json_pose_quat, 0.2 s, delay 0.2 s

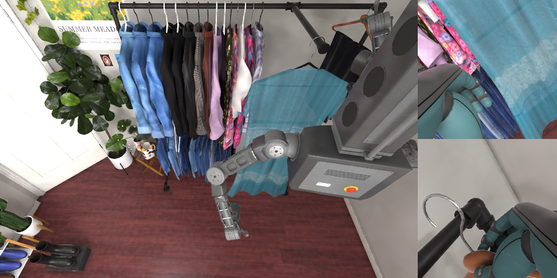R 769 -182 1888, 87 29 -39, 34 -94 9, 14, tips 16 31 124, 24 61 124, 7 59 125, -10 43 56. L -61 352 995, 37 0 -93, -93 0 -37, 52, tips 15 -13 124, 21 -80 125, 4 -80 125, -13 -81 122. Base. Camera -536 429 2285, 63 13 -77, 19 -98 -1
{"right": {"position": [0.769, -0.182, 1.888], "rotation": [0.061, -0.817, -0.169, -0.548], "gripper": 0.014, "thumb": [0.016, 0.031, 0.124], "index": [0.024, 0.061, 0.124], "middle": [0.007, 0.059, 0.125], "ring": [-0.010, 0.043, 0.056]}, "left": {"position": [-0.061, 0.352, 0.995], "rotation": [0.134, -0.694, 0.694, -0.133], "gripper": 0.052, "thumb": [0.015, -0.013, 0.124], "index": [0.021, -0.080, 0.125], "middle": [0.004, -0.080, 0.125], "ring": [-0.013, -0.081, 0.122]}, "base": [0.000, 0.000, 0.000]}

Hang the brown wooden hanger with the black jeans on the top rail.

{"right": {"position": [0.799, -0.171, 1.881], "rotation": [0.060, -0.815, -0.170, -0.550], "gripper": 0.000, "thumb": [0.022, 0.062, 0.111], "index": [0.020, 0.045, 0.119], "middle": [0.006, 0.048, 0.120]}, "left": {"position": [-0.060, 0.351, 0.995], "thumb": [0.015, -0.014, 0.124]}}
